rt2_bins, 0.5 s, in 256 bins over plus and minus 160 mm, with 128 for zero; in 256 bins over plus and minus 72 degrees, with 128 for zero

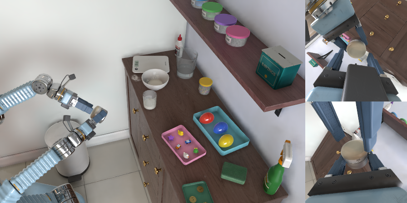R 331 -322 889, 93 -36 -5, -17 -56 81, 66. L 338 -274 924, 5 -85 -52, 76 37 -54, 73. Camera -472 -723 1804, 71 14 -69, 20 -98 1

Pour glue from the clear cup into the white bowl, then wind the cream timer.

0 128 128 128 128 128 128 106 143 162 144 150 203 189 0
